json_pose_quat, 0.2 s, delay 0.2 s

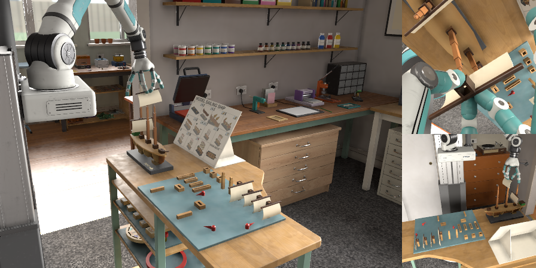R 489 405 362, 12 -15 -98, 8 -98 16, 16, tips 0 -21 146, 89 -29 145, 8 11 145, -8 11 146, -89 -29 145. Base. Camera -27 -1207 703, 42 85 -31, 90 -44 2
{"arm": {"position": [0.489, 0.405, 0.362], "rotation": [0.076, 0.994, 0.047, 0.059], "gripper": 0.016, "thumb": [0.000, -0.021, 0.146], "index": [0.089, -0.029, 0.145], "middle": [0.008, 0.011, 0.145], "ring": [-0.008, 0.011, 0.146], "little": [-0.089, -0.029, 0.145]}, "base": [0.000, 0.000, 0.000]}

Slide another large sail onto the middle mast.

{"arm": {"position": [0.486, 0.407, 0.354], "rotation": [0.075, 0.994, 0.047, 0.059], "gripper": 0.001, "thumb": [0.000, -0.005, 0.139], "middle": [0.007, 0.001, 0.141], "ring": [-0.005, -0.002, 0.139]}}
